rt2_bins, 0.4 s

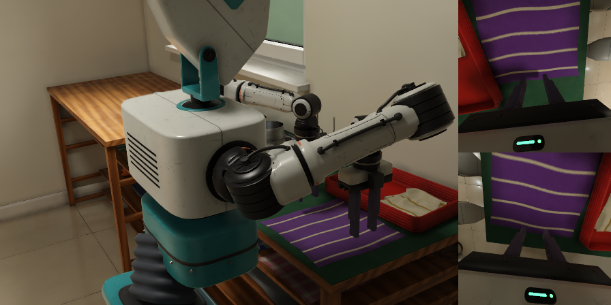R 443 -84 56, 0 0 -100, 100 0 0, 45. L 446 150 57, 0 0 -100, -100 -1 0, 45. Base. Camera -364 -935 702, 44 83 -35, 87 -48 -5

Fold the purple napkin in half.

0 128 127 115 128 128 128 164 129 129 115 128 128 128 165 128 128 128
